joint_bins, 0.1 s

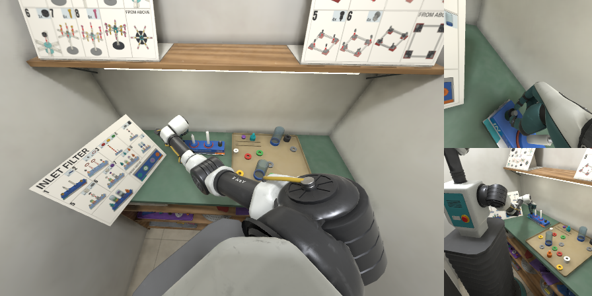R joints 45 -3 43 -18 -54 26, 674 -231 78, 0 0 -100, 95 -32 0, 7, tips 15 30 124, 16 60 126, 7 45 63, -10 43 56, -22 41 51. Torso joints 442. Base. Head -38 50. Camera 54 -50 720, 50 -39 -77, -62 -79 0

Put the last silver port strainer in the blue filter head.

128 128 128 128 128 128 40 128 129 128 128 128 128 128 128 129 128 128 129 128 128 128 128 128 128 128 128 128
